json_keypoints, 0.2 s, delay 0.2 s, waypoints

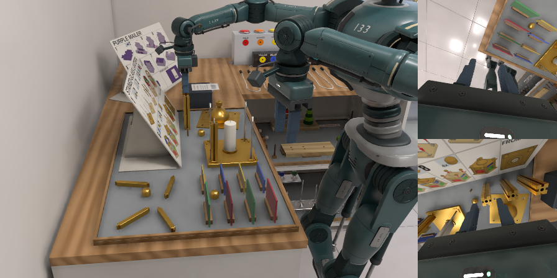R 575 -272 175, 0 0 -100, 0 -100 0, 38. L 381 324 284, 0 0 -100, 18 -98 0, 47. Base. Camera 613 1070 665, -8 -88 -46, -100 9 -1
{"right": {"points": [574.8, -272.2, 294.9, 574.5, -243.3, 174.9, 574.5, -301.0, 174.9]}, "left": {"points": [381.3, 323.7, 403.7, 387.5, 291.1, 283.6, 375.3, 356.8, 283.8]}, "base": [0.0, 0.0, 0.000]}

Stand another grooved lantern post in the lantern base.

{"right": {"points": [574.3, -270.5, 288.5, 574.1, -242.6, 168.3, 574.0, -300.4, 168.8]}, "left": {"points": [381.3, 323.4, 403.8, 387.4, 290.9, 283.7, 375.5, 356.6, 283.9]}, "base": [0.2, -0.5, 0.000]}
